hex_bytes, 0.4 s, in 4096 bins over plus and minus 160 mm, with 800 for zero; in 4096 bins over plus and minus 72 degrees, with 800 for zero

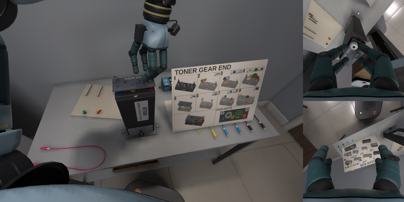R 319 98 162, 0 100 0, -97 0 25, 112, tips 19 -66 131, 19 66 131, -19 66 131, -19 -66 131. L -18 249 299, -20 97 -16, 63 0 -77, 23, tips 19 20 131, 19 -19 131, -19 -20 131, -19 20 131. Base. Camera 593, 0 79 61, 100 0 0

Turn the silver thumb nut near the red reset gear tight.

80080080080080080000080080080080080080080080080080080080083F8997E56887FC287CB8800800800800800800800800800800800800800800800
